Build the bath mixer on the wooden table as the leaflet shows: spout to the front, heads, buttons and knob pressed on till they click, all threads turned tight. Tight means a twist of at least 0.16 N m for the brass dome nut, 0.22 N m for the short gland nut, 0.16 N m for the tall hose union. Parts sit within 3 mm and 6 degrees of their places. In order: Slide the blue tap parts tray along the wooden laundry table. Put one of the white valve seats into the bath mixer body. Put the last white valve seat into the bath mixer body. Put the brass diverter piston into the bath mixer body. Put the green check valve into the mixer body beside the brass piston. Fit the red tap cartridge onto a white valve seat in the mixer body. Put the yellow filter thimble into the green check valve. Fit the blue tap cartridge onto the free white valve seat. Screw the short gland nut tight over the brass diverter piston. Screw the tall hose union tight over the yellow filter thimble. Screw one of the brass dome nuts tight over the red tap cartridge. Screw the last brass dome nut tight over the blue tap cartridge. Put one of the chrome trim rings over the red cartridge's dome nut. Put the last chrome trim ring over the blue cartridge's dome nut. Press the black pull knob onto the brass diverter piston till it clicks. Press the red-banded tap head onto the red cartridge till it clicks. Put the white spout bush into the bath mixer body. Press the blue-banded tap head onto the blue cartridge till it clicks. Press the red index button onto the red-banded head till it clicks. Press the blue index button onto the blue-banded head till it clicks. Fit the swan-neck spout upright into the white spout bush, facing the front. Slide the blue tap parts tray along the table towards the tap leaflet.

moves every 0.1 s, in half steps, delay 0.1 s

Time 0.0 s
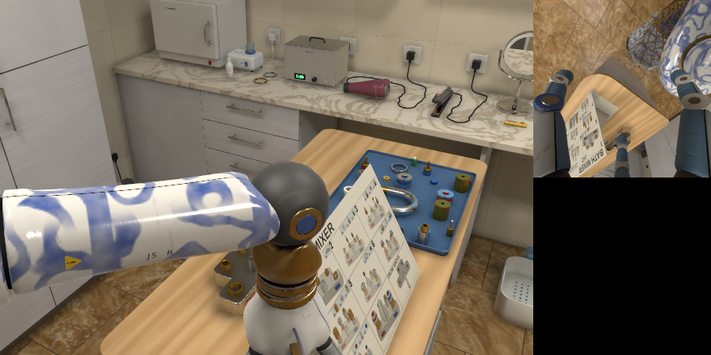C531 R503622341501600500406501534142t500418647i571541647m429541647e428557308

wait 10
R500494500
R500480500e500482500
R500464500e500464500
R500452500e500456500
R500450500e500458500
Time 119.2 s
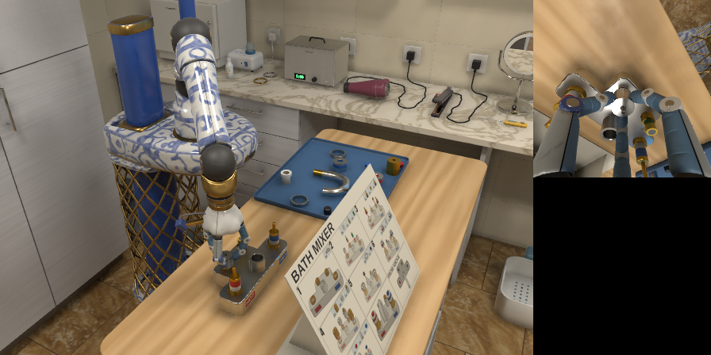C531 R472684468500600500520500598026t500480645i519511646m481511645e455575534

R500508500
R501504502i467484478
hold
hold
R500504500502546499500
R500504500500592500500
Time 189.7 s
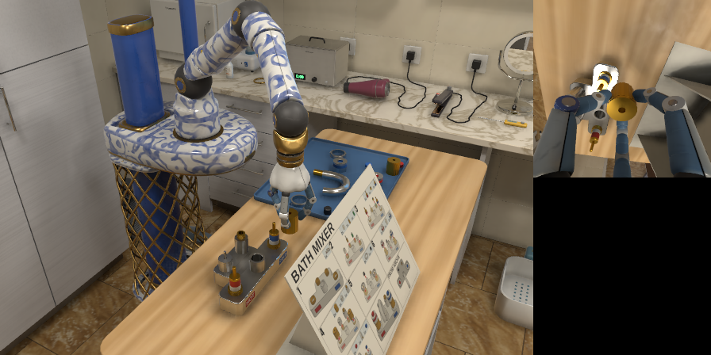C531 R508666483500600500572500431035t500474646i522513646m478513646e489571556

R437482428500462500500
R437482428500462500500
R437482428499462498500
R438484429499464498500
R438488432498464501500
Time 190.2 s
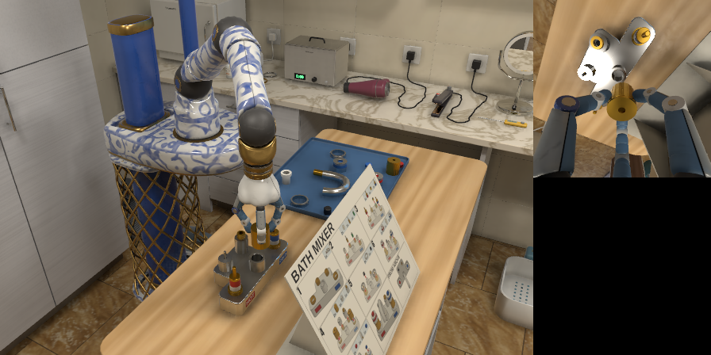C531 R491662463500600501591500460035t500474646i522512646m478513646e478577542

R444492437498468501500
R455498447499474498500
R468506464499484498500
R482510481
R494508492
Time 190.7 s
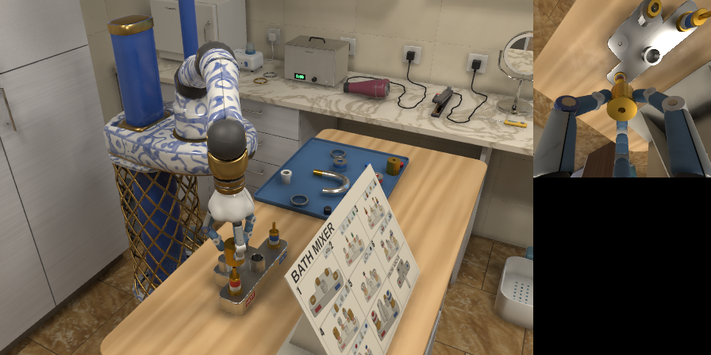C531 R479661450500600500598500482035t500474646i522512646m478513646e468588530

hold
hold
hold
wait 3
R500500503
R500502503
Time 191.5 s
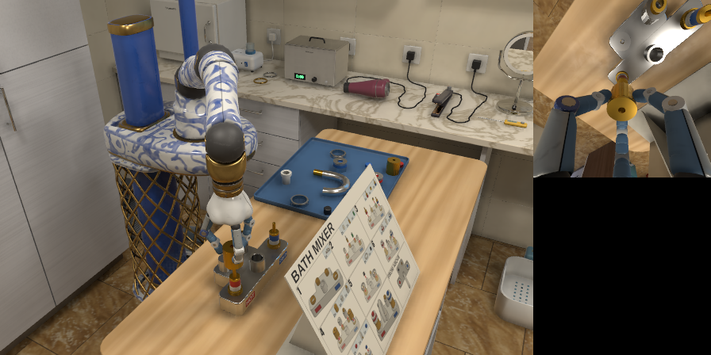C531 R479662449500600500598500481035t500474646i522512646m478513646e468589529

R498504501t500522489i474485485m526482483
R500504500
R500506500
R501508502
R500510503
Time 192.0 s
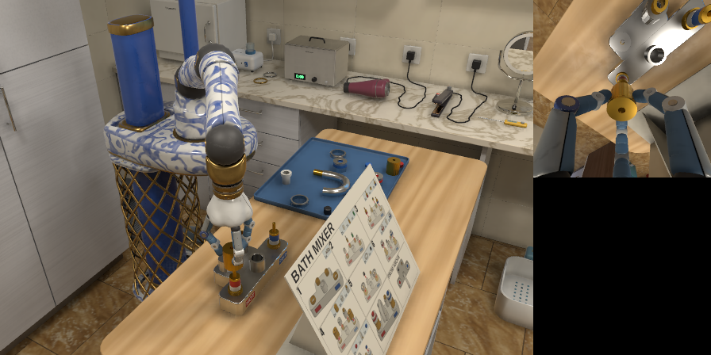C531 R479664449500600500598500481035t500474646i522513646m477512646e468589529

R500510500
R500510500
R500510500
R500510500
R500510500
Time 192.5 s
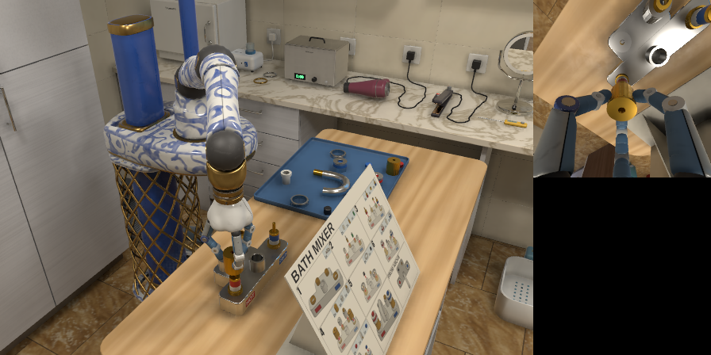C531 R479666449500600500598500481035t500474646i522513646m477512646e468590529

R498510501
R498510501
R500510500
R500510500
R500510500
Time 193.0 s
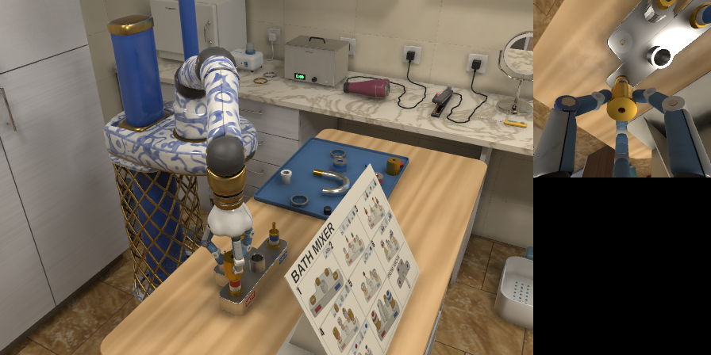C531 R479670449500600500598500481035t500474646i522513646m477512646e468591529

R500510500
R500510500i475484486m527483483
R500508500
R500508500
R500510500
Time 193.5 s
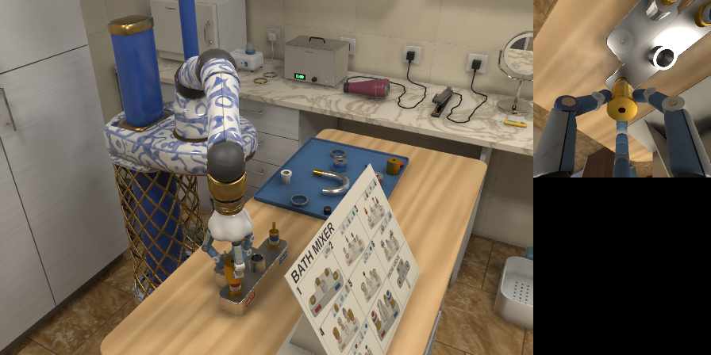C531 R479672449500600500598500481035t500474646i522512646m478513646e468592528

R500510500
R498510501
R498510501
R501510502
R501510502
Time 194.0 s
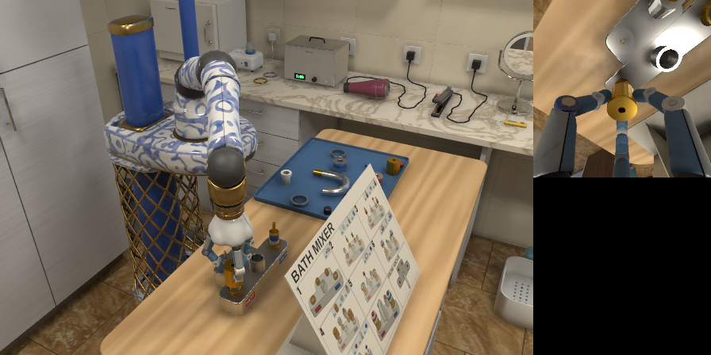C531 R479675449500600500598500481035t500474646i522512646m478513646e469593528

R500510500
R500510500
R500510500
R500510500
R500510500
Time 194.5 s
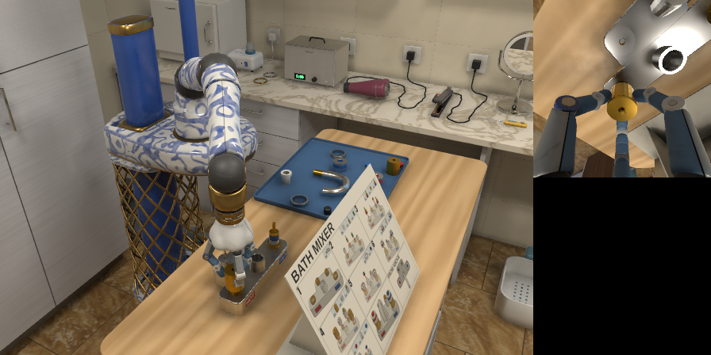C531 R479679450500600500598500481035t500474646i522512646m478513646e469594527

R500510500
R500510500e506506501
R500506500e508506501
R500502500
hold
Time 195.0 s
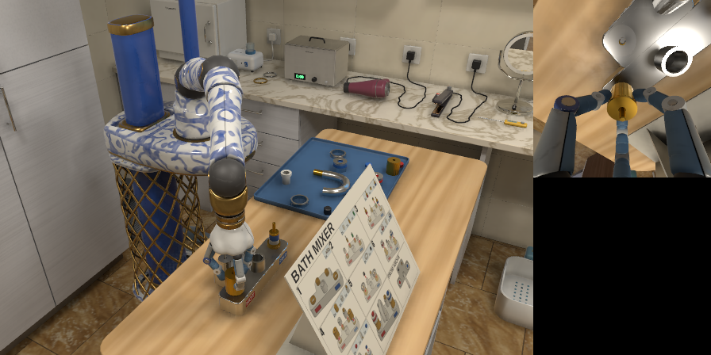C531 R479681450500600500598500481035t500474646i522512646m478513645e470595527

hold
R500500500500546500500
R498500501500592500500
R498500501500610500500i473485485m525481484
R498500501501610502500
R498500501501612502500
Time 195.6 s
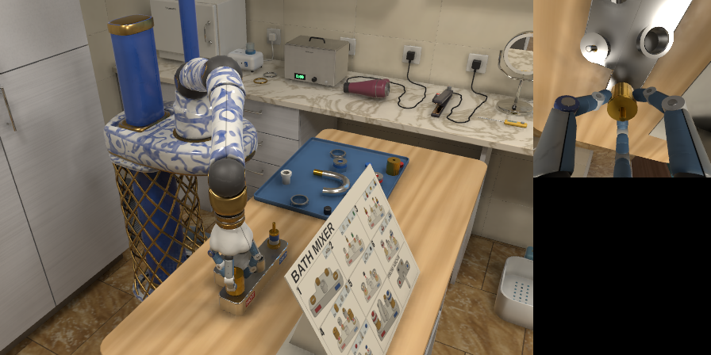C531 R479681450500600500575500434035t500475645i523512646m478513645e472596528

R500500503500614500500
R500500503500612500500
R500500500500612500500
R501500502501612502500
R500500503501612502500e518514503
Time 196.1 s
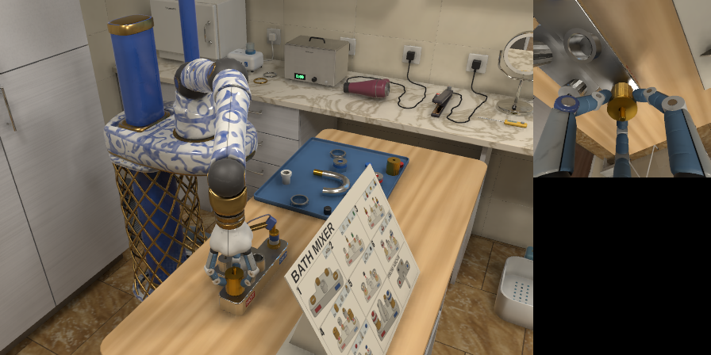C531 R479681450500600500481500402035t500475645i522512646m478513645e475598529

R501500502500612500500
R501500502500612500500
R500500500500612500500
R501500502501612502500
R501500502501612502500
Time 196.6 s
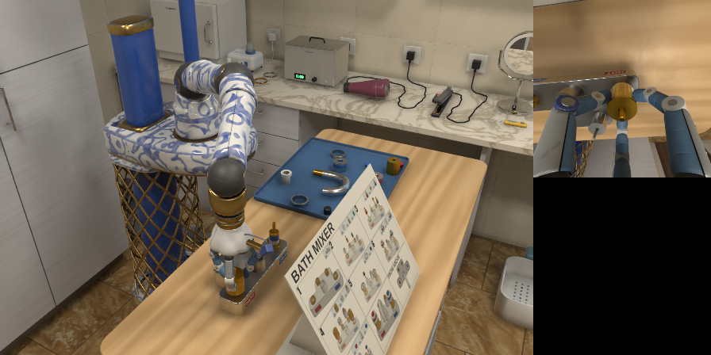C531 R479681450500600500406500467035t500474645i522512646m478513645e479600529

R501500502500612500500
R500500500500612500500
R502500499501612502500e511518501
R502500499501612502500
R502500499500604500500
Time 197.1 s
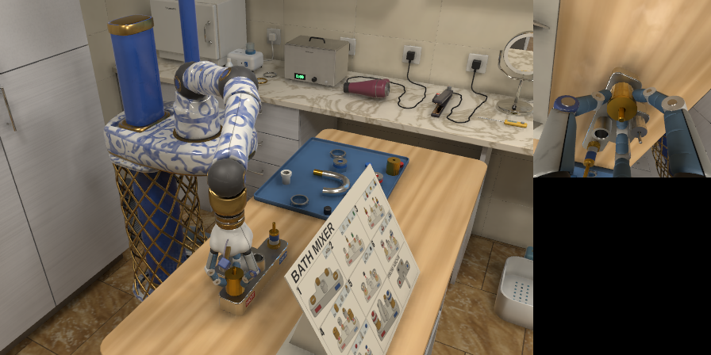C531 R479681450500600500424500564035t500475645i522512646m478513645e481603530

R500500500500566500500
Rt500522490i474485485m525480483
R502500499
R502500499500500500500
hold
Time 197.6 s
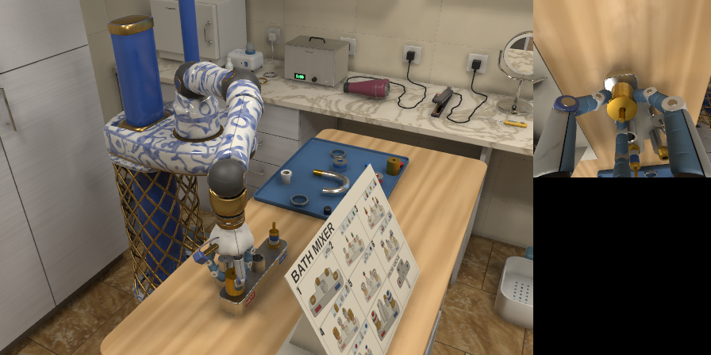C531 R479681450500600500464500593035t500475645i522513646m478512645e482605530

hold
R502500499500494500500t500517493i479489490m520485489
R502500499500490500500t500506498i493496497m507494497
R502500499500478500500t500499500i501500500m500501500
R501500502500462500500t500499500m500501500
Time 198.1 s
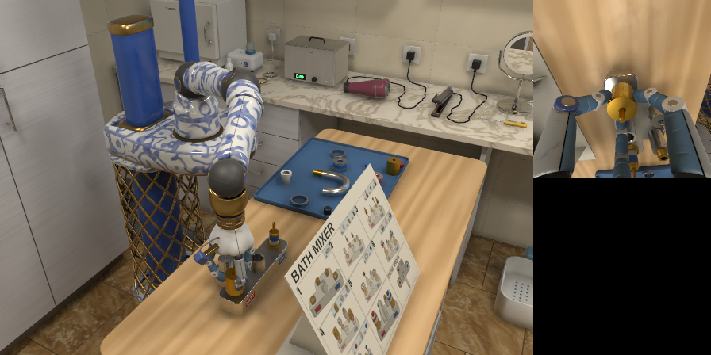C531 R479681450500600500461500592036t500474646i522514646m477513646e482605530

R501502502499434498500t500498500i501500500m499501500
R500500500499408498500t500498500i502500500m499501500
R500498500500394500500t500495500i505502500m496502500e494494499
R498500501500392500500t500495500i506502499m495503500
R500500503500392500500i504502500
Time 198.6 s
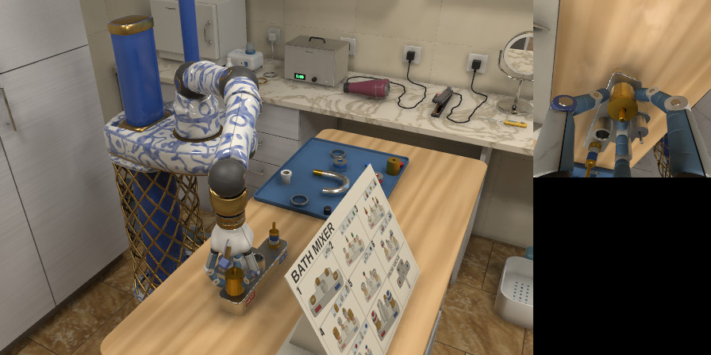C531 R479681450500600500413500549043t500470646i526515647m475514646e481603530

R498498501500392500500t500498500
R500498500500392500500t500499501
R499500498500392500500
R497500500502394499500e492496499
R498500501502394499500t500499500
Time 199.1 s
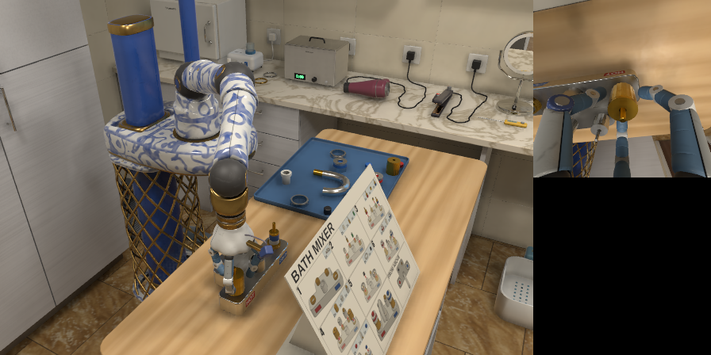C531 R479681450499600500412499453052t500466647i530517646m470517646e478600529

R500500500499392498500
R500498500499392498500
R498498501500394500500
R500500500500392500500
R499500498500392500500
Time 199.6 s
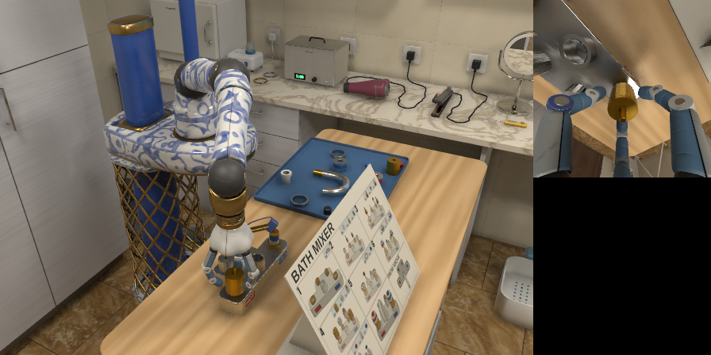C531 R479681450500600500492500400053t500465647i530517646m470517646e476597529

R499500498500392500500
R500500500502392499500
R500498500502392499500e490500498
R500498500500394500500
R503500500499394498500
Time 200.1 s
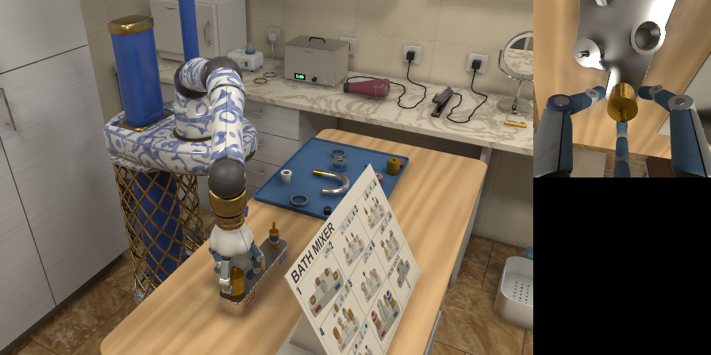C531 R478681450500600500579500439053t500465647i530517646m470517646e472596527

R500500500499392498500
R500498500500392500500
R500500500500392500500
R502500499500392500500
R500500500499392498500
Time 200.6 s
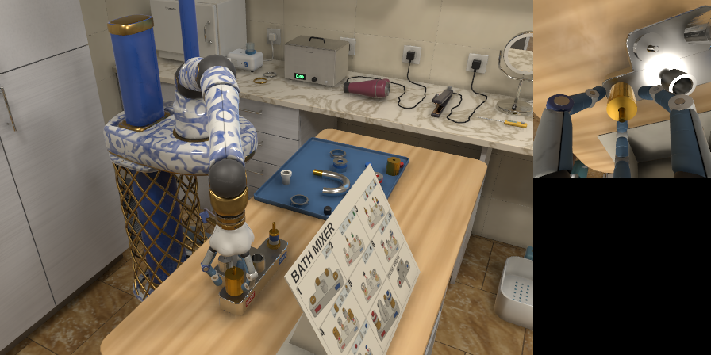C531 R479681450500600500594500533053t500465647i530517646m470517646e468595527

R501498502499394498500
R501498502500394500500
R500498500500400500500
R500500500500436500500
R500500500500476500500
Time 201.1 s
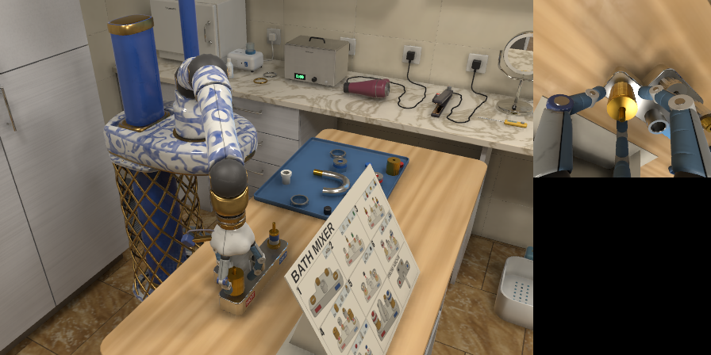C531 R479681450500600500525500597053t500465647i530517646m470517646e463594526

hold
hold
R500500500500504500500t500503500i498499500m502499500
Rt500509500i493496500m506497500
R498498501500506500500t500512500i490494500m510495500
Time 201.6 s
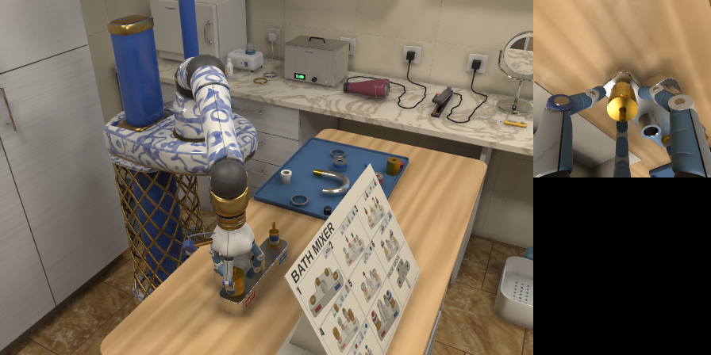C531 R479681450500600500516500599052t500466647i530517646m471517646e463594525

R498498501500510500500t500502500i498499500m501499500
R500500500500514500500t500507497i491495496m508495497
R500500500500524500500t500516493i481489490m518489491
R500500500500556500500t500524488i472484483m527484484e514502504
R498498501500588500500t500522489i473484484m525485485
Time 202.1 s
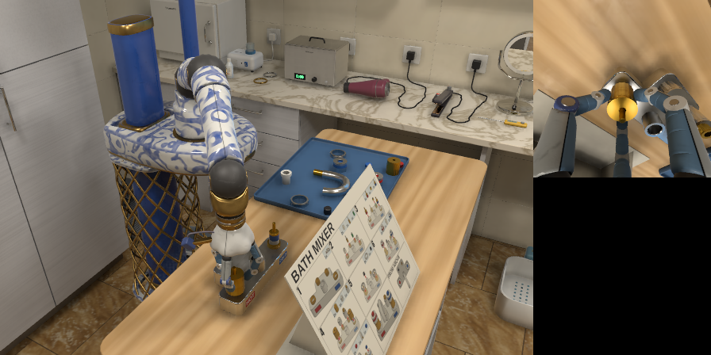C531 R479682450500600500527500596036t500474646i523513646m478513645e463594526

R498498501500604500500t500519491i476486487m522487488
R498498501500608500500t500521490i474485485m524486486
R498498501501608502500i474484485
R498498501501610502500
R498498501501608502500
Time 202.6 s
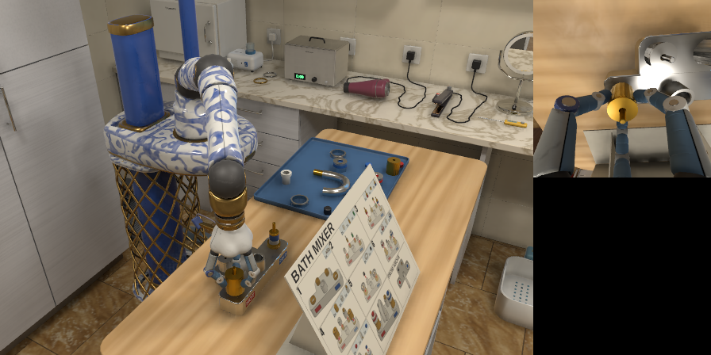C531 R479682450500600500593500536035t500475646i522513645m478513645e467595527

R498498501500608500500
R500498503500608500500
R500498503501608502500e522508505
R500498503501608502500
R500498503501608502500
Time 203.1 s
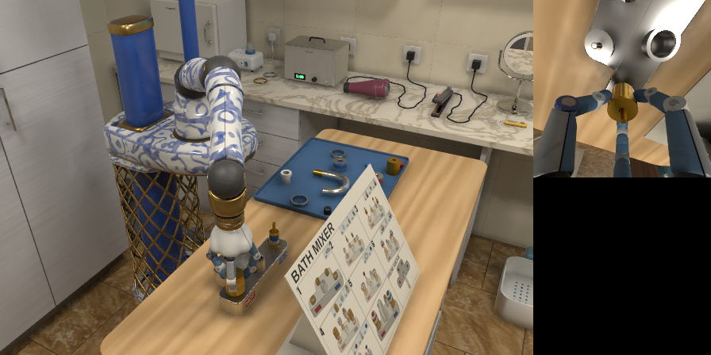C531 R479682450500600500581500441035t500475645i523514645m479513645e472596528

R500498503500608500500
R500498503500610500500
R500498503501610502500
R500498503501610502500
R500498503500608500500
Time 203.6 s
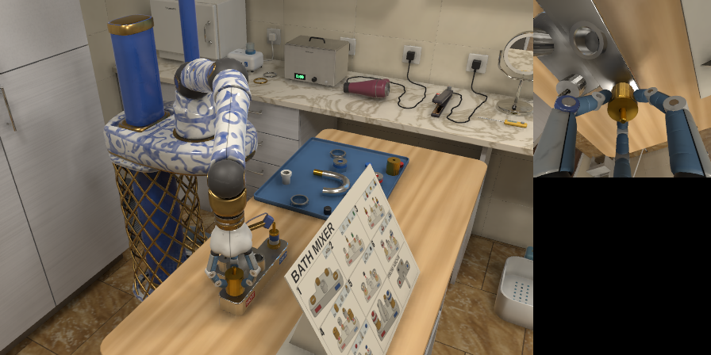C531 R479682450500600500493500400035t500475646i523513645m479513645e475598529

R501498502500608500500
R501498502501608502500m524484486e515514503
R501498502501608502500
R500498500500608500500
R500498500500608500500
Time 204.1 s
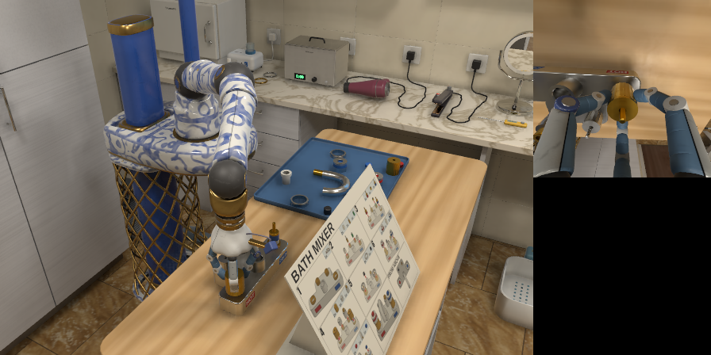C531 R479682450500600500412500453035t500475646i523513645m479513645e479600529

R500498500500610500500
R500498500500610500500
R500498500500608500500e513514503
R500498500501608502500
R500498500501608502500
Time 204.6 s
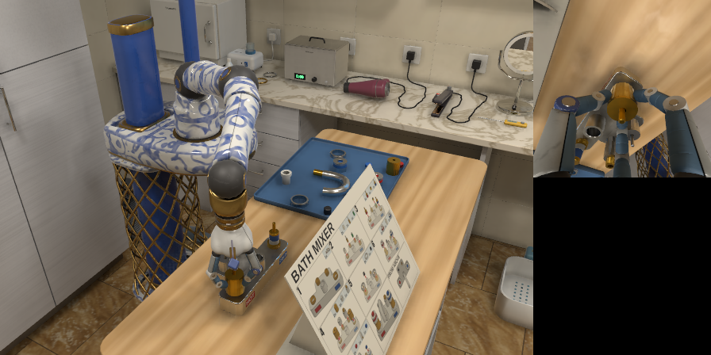C531 R479682450500600500413500549035t500475646i523513645m479512645e481603530

R499498498500602500500
R499498498500564500500
R500496500500524500500
Rt500518492i477485487m521486488
Rt500514494i483487491m516489491
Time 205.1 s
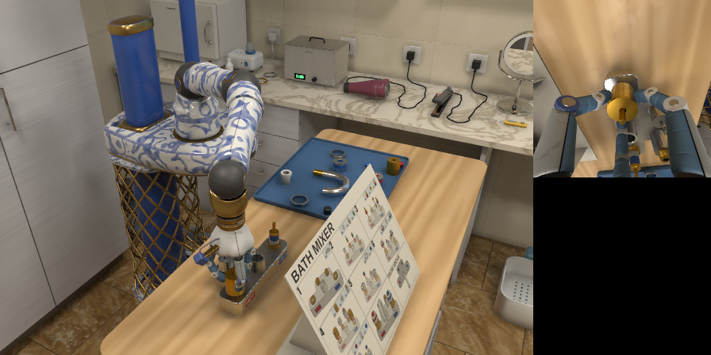C531 R479682450500600500464500593035t500475646i523513645m478512645e482605530

Rt500515493i481487490m518488490
Rt500518492i478485488m520487488
R500498500500498500500t500509496i489492495m511493495
R500498500500494500500t500501500i500500501m501500500
R500498500500484500500t500499500i501500500m499501500
R500498500500474500500t500499500i501501500m499501500
R500498500499450498500t500498499i502500499m499501499
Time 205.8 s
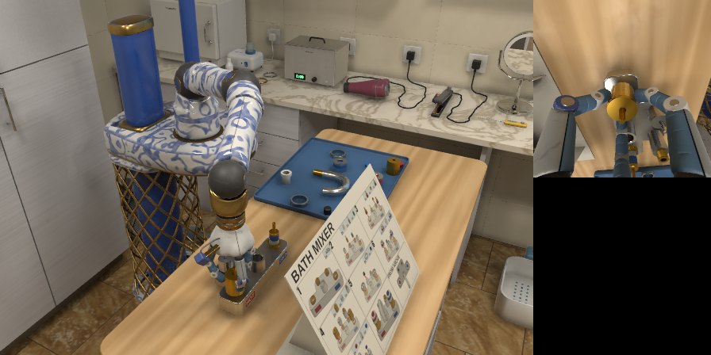C531 R479682450500600500459500591038t500473646i524515646m476513646e482605530

R500500500499420498500t500498500i502501500m499501500
R498500501500400500500t500495500i505502500m496503500e497494500
R498500501500394500500t500495501m495503501
R498500501500392500500
R498500501500392500500
